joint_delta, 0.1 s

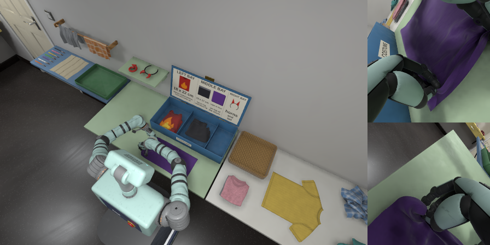R joints 81 -11 -87 51 98 -44 -5, 367 266 10, 0 -3 -100, -1 100 -3, 0, tips 12 40 100, 22 44 103, 3 48 103. L joints 34 50 -29 81 117 -85 -53, 485 266 12, 9 -2 -100, 0 100 -2, 0, tips 14 -41 99, 22 -44 103, 4 -45 102. Torso joints 263. Base. Camera -60 -332 1385, 48 28 -83, 51 -86 1

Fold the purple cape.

R497497500492502499492500t504518490i494488495m500495498 L501497499495499500497500t502483490i494512494m500504499 B500500500
